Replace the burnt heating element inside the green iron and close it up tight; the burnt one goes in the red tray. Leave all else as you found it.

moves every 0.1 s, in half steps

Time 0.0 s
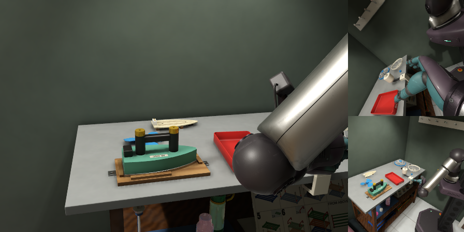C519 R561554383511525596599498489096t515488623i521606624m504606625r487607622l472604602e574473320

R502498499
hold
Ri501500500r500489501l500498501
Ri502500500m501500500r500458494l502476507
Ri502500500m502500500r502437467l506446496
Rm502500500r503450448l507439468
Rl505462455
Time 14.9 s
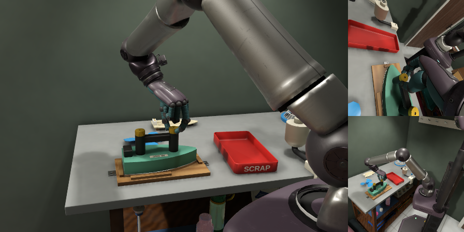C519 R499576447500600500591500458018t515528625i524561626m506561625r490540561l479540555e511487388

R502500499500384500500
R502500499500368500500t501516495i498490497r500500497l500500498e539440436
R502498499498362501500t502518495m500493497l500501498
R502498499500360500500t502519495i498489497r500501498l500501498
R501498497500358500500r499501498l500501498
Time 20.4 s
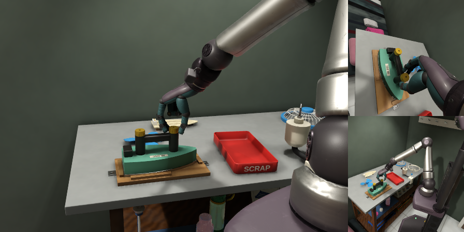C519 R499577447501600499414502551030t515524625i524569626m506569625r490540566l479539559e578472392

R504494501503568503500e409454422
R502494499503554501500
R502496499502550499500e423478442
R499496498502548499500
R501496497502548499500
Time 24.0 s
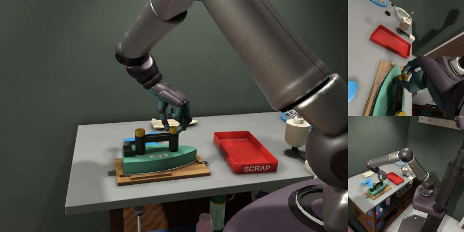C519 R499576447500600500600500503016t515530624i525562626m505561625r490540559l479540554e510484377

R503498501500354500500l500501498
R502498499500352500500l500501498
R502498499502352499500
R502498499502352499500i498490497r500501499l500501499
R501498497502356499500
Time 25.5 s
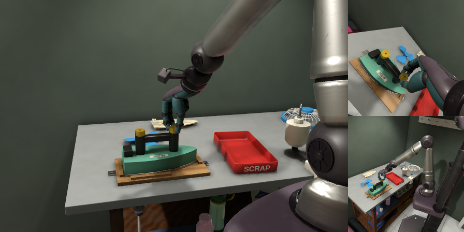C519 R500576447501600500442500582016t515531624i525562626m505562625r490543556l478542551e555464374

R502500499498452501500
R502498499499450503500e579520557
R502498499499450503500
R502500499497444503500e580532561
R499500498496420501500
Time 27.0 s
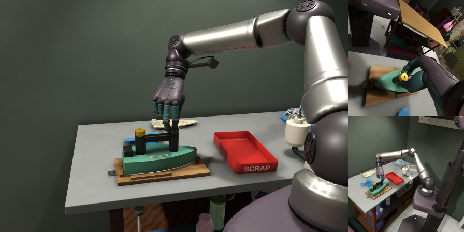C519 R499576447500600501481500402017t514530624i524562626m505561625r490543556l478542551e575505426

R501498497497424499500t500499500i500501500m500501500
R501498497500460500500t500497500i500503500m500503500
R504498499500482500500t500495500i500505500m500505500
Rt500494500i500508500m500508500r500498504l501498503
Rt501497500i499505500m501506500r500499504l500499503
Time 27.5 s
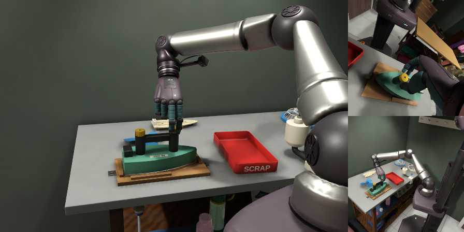C519 R500575447500600500506500400030t514524625i524569626m505569625r490542558l478541553e567508429

Rm501503500r500498507l501498505
R499500498t500501500i500499499m501500500r500500504l500499503
Rt500501500r500500504
Rr500500502l500500502
R499500496r500500502
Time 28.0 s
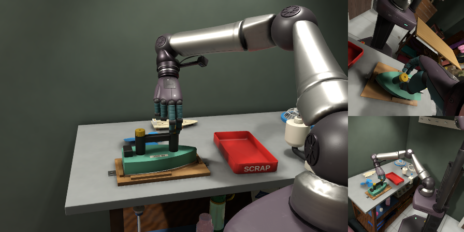C519 R499576447500600500506500400030t515524625i524569625m507570625r490541564l478539557e567508429

Rr500500502l501500502
hold
Rr500499501l501500501
hold
Rl500500501
hold
R502498499500508500500
R502498499500522500500
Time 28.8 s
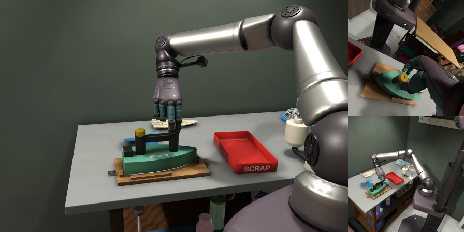C519 R499576447500600500504500400030t515524625i524569625m507570625r490540566l478539560e567508429

R502498499500552500500e542492493
R504498499500590500500
R504498499500620500500
R504496499500638500500
R501496497500646500500
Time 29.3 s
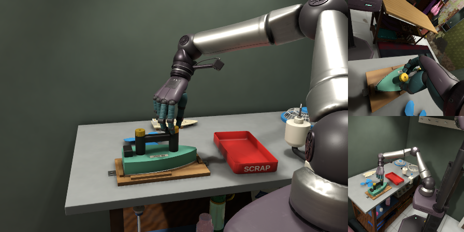C519 R499576447501600501439501421030t515524625i524569625m507570625r490540566l478539560e580502424

R502498499501650502500
R501498497501650502500
R502500499501650502500
R501500497501646502500
R501502497501642502500
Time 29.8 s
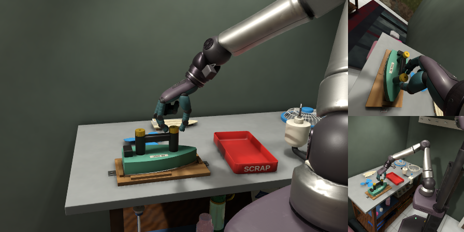C519 R499576447501600499401501513030t515524625i524569625m507570625r490540566l478539560e587481402

R502500499503628501500
R504498501503602501500
R503494501503576501500e409452415
R502494499503558501500
R502496499503550501500
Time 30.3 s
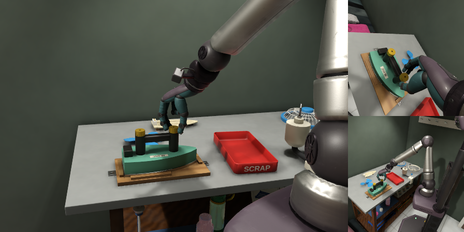C519 R499576447501600499428501569030t515524625i524569625m507570625r490540566l478539560e567466382

R501496497503548501500e426482444
R501496497502548499500
R501496497500548500500
R502496499500548500500e431494452
R502494499500548500500
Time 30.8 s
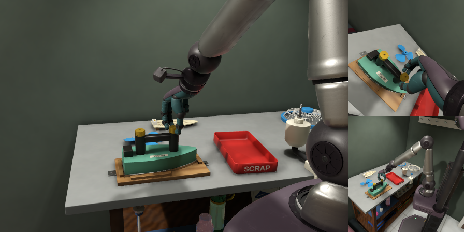C519 R499576447500600499455501589030t515524625i524569625m507570625r490540566l478539560e551463371

R503496501502548499500
R502496499502548499500
R500498500502552499500e449508470
R500496500502572499500
R503498501502600499500
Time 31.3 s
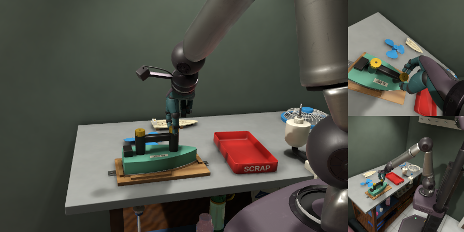C519 R499576447501600499493501600030t515524625i524569625m507570625r490540566l478539560e540464365

R501496502503624501500
R502498499503638501500
R501498497502644499500
R501500496500648500500
R501500496500648500500
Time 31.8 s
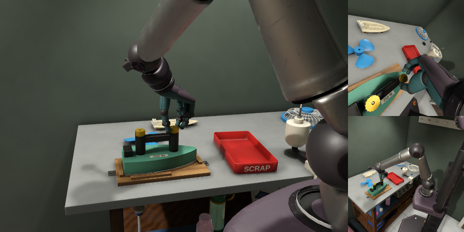C519 R500575448500600501578499562030t515524625i524569625m507570625r490540566l478539560e520473364

R500502494498648501500
R501502496498648501500
R501504496496648501500t500503500i499499500m500498500
R499504498496624501500t500505500i499496500m500495500
R499502498497588503500t500505500
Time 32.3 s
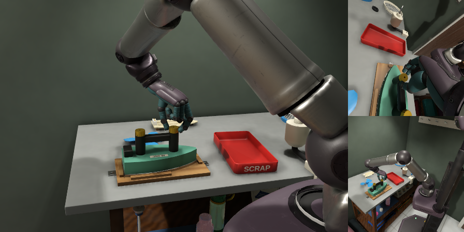C519 R499575447501600501595499470024t515527625i523567625m507566625r490540566l478539560e505488377

R501502497497552503500t500505500i500496500m500495500
Rt500500499i500496500m500495500
Ri500496500m500495500
R503500501t501503499i500501500m499500500
Rt501511498i500499499m500498498r500500499l501500499
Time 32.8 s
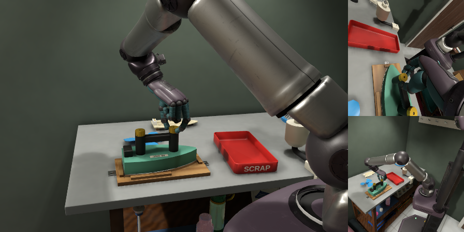C519 R499575447500600500589500455021t514528624i524564625m506563626r490540566l478539560e505490382

R502500499500500500500t502517496i499496498m500495497r500500497l501500497
R504500499500496500500t502518495i499492498m500492497
R504500501500482500500r500500497l501500497
R504500501500460500500r500500497l501500498
R504500501501426502500l500500498
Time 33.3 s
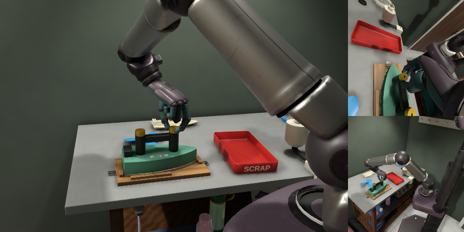C519 R499576447500600500594500467017t514530624i524563625m506562625r490540562l479540555e505490380

R504500501501396502500r500500497l500500498
R504500501500376500500i499494498l500500498e544436434
R504500501502366499500t502516495m500494497r500501497l500501498
R503498501502364499500t502517495l500501498
R503498501502364499500i499494498r500501498
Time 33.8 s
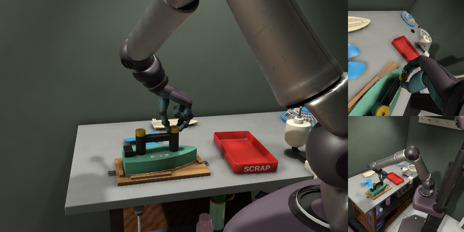C519 R500576447499600500586500551017t515530624i523563625m506562624r490541558l478541552e514477368

R500498500500364500500r500501498l500501498
R500498500500364500500
R499498498500362500500
R499498498503370501500r500502499
R499498498503390501500
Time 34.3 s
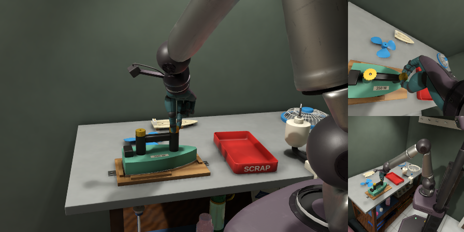C519 R500576447500600499509501600017t515530624i523564625m506562624r490542556l478541551e533466363

R499500498503410501500
R499500498501424502500
R499500498501432502500
R499500498501440502500
R499500498501446502500e566498542
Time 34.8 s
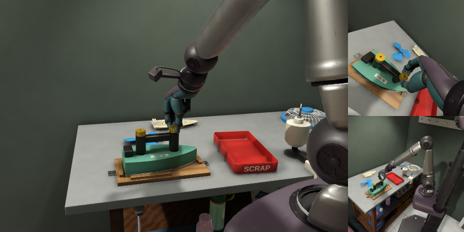C519 R500576447500600500459501591017t515531624i523564625m507563625r490543555l478541551e548463369

R499500498501450502500
R499500498500452500500
R499500498500452500500e572510551
R497500499500446500500
R497500497499436503500e590526568
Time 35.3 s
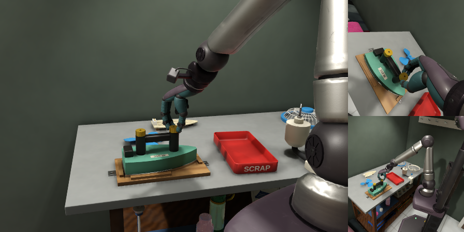C519 R500576448501600500430501571017t515531624i523564625m507563624r490543555l478541551e561465378

R497498497499426503500
R497498497499416503500
R497498497499398503500
R499498496499382503500
R499498496499370503500
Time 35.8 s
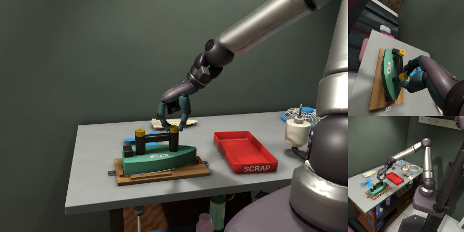C519 R500576448501600501401501512017t515531624i523564625m507562624r490543555l478541551e582475396

R501498496499364503500
R501498496498362501500
R501498496498362501500
R501498497497362499500t500515496i499492498
R501498497497362499500
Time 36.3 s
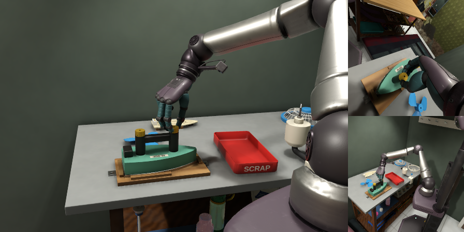C519 R499575448499600501433500426018t515531624i523564625m507563625r490543555l478541551e584496418

R503500495499362498500
R503500497499370498500t500511497i499494498m500495498
R503500497499398498500t500503499i500498499m500498499
R503498497499430498500t501499500i500502500m500501500
R504498499499464498500t501497500i500504500m500504500
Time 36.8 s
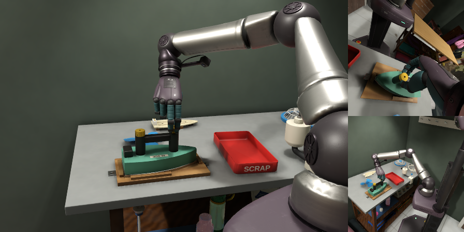C519 R499575447499600500502500400021t514529624i523565625m507564625r490543555l478541551e568506428

R504500499499484498500t501496500i500505500m500505500
R502500499i500502500
Rr500499501l500499501
Rt500499500i500500501m500501500r500499502
Rt500499500r500499505l500499504
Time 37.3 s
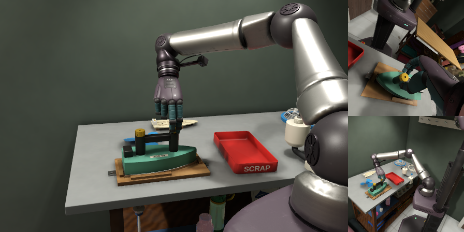C519 R500575447500600500506500400028t515525624i523568625m507568625r490542557l478540552e566507428

R499500498500510500500i500501500r500499504l501499504
R499500496500524500500r500499506l501499506
R501500496500554500500r500499505
R501498496500588500500m500501500r500499505l500500504
R501498497500614500500r500500502l500500502
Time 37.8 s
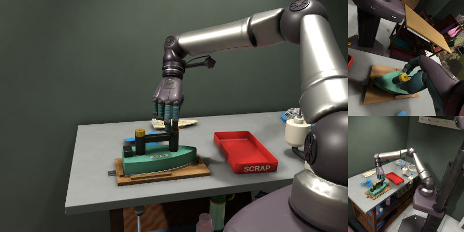C519 R499576447500600500473500404029t515525624i523569625m507569625r491540565l478539559e571505427

R502496499500630500500r500500501
R502496499501636502500e585432431
R501498497501638502500
R501498497501638502500
R501498497501638502500
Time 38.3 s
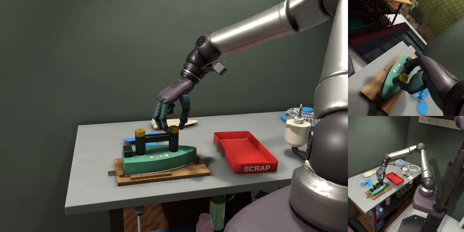C519 R499575447501600500406501465030t515525624i523569625m507569625r491540566l478539559e586490413

R502498499501638502500
R502500499501636502500
R502500499501624502500
R502500499503606501500
R504498499503590501500
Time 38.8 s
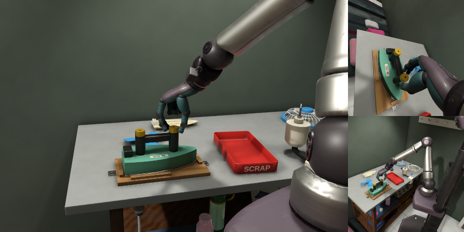C519 R499576447501600499413501549030t515525624i523569625m507569625r491540566l478539559e576471390

R504496499502578499500e398454415
R502494499502568499500
R499494498503558501500
R499494498503552501500e423486440
R501496497501548502500
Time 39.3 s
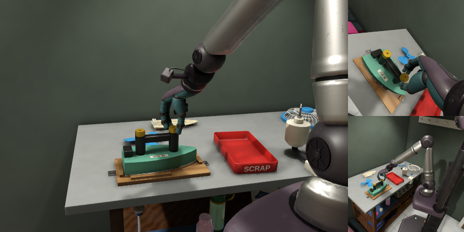C519 R499576447500600500443500582030t515525624i523569625m507569625r491540566l478539559e557464375

R502496499500548500500
R502496499500550500500e433500454
R502496499502560499500e434502456
R503496501502568499500
R503496501502574499500
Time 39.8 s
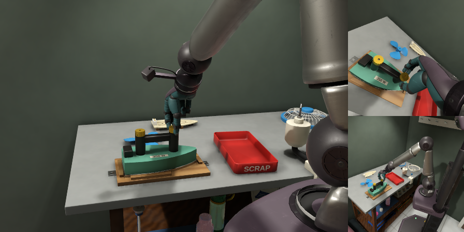C519 R499576447500600499479501598030t515525624i523569625m507569625r491540566l478539559e544464366

R501496502502588499500
R502498499502606499500
R500498500502624499500
R500498500502632499500
R501498497502636499500
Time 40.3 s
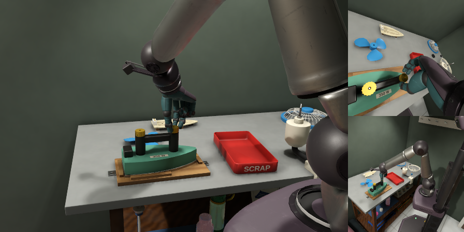C519 R499575448500600500554500584030t515525624i523569625m507569625r491540566l478539559e527469363

R501500496500636500500
R501502496498638501500
R501502496498638501500
R501502496498638501500
R501502496498636501500t500501500
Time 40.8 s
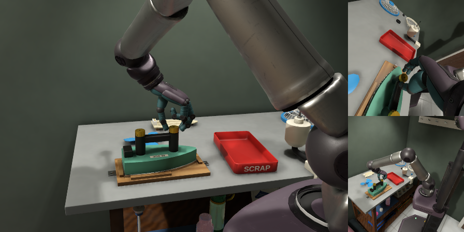C519 R499575447501600501600499503030t515525624i523569625m507569625r491540566l478539559e509482372

R499502498497616503500t500505500i500496500m500496500
R502502499497586503500
R502502499497552503500t500505500i500496500m500496500
Rt500504500i500496500m500496500
Rt500499500i500501500m500496500
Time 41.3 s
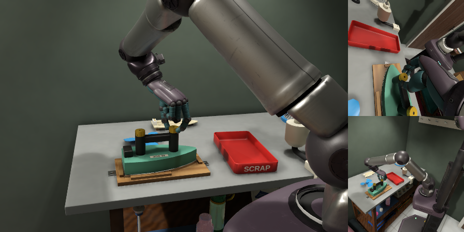C519 R499575447500600500590500456021t515529625i524565625m507564625r491540566l478539559e505490382

Ri500501500m500496500
Rt501506498i500498499m500499499
Rt501513497i500494499m499497498r499500498l500500498
Rt501511497r500500497l501500497
Rt501509498r500500497
R506498500t501510498i499495499m500496499r500500497l501501497
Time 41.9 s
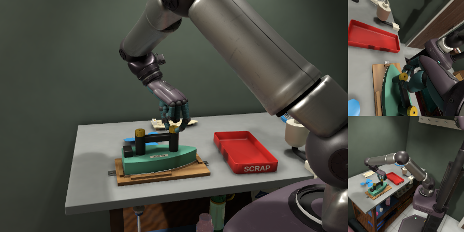C519 R499575447500600500590500456018t515530624i524564625m506563624r490540563l479539557e505490382

Rt501511497i499494498r500500497
R506498500t501512497r500500497l500500498
Rt501513496r500500497l500500498
Rt501515495i499494498m500495498l500500498
Rt502517495i498493498r500501498l500501498
Rm500494498r500501498l500501498
R506498500500498500500
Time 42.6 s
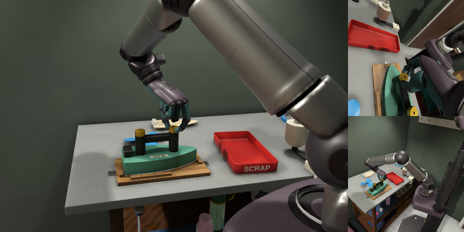C519 R499575447500600500590500456017t514530624i523563625m506562624r491541558l479541552e505490382

R506498500500486500500r499501499l500501499
R506498500500468500500
R506498500502430499500
R506498500502396499500m500495498r500502499e528450441
R506498500501370497500
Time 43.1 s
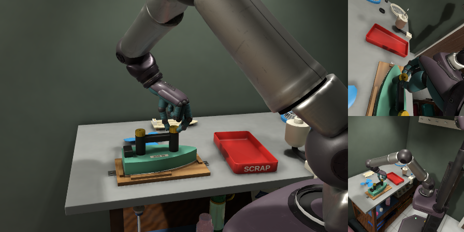C519 R499575447500600500600500494017t515530624i523563625m506562625r490543556l478542551e507486377

R504498501499358498500
R504498501499354498500
R504498499499352498500
R504498499500352500500
R504498499500352500500
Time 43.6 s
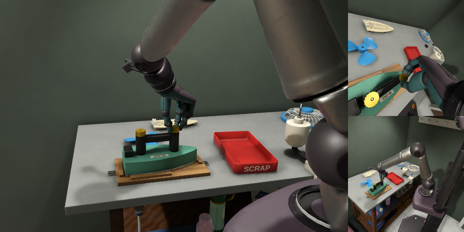C519 R500575447500600499558500581017t515530624i523563625m506561624r490543556l478542551e522472364

R502498499500358500500
R502498499502364499500t500518494m501496498
R501498497503386501500
R503498497503412501500
R502498499503434501500
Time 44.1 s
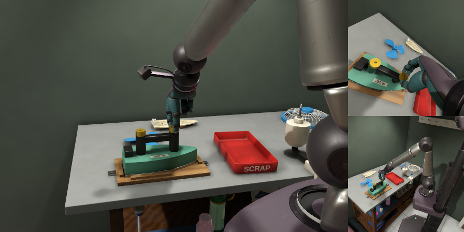C519 R500575447501600499480501598017t515531624i524564625m506563624r490543556l478542551e541464365

R502498499501444502500
R502498499501448502500
R502498499501450502500e560498538
R502498499500452500500
R502498499500452500500
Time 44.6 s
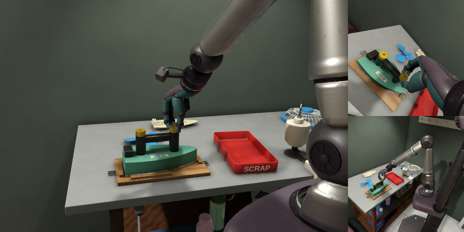C519 R500575447501600500447501585017t514531624i524564625m506563625r490543556l478542551e553463372

R502498499500452500500e572510551
R502498499501450502500
R502498499501450502500t501516495i499491497e570516549
R502496499501450502500
R502498499500434500500
